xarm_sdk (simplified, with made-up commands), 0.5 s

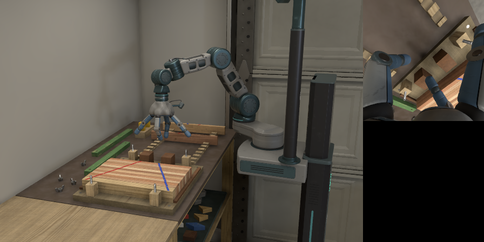R 482 240 134, -5 13 -99, -7 99 13, 48, tips 0 -49 157, 123 0 139, 0 19 154, -122 0 139. Base. Camera -254 1741 679, 38 -88 -27, -92 -39 -1
arm.set_servo_cartesian([482.3, 240.1, 133.5, 172.2, -2.0, -175.5])
arm.set_gripper_position(255)
arm.move_thumb(0.0, -48.7, 156.7)
arm.move_index(122.8, 0.0, 139.1)
arm.move_middle(0.0, 18.5, 153.8)
arm.move_ring(-122.2, 0.0, 139.5)
base.move(0.0, 0.0, 0.0)

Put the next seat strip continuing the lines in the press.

arm.set_servo_cartesian([492.3, 116.7, 131.2, 177.3, -4.0, -175.7])
arm.set_gripper_position(168)
arm.move_thumb(0.0, -27.3, 157.6)
arm.move_index(123.8, 0.0, 138.1)
arm.move_middle(0.0, 21.5, 157.8)
arm.move_ring(-124.1, 0.0, 138.1)
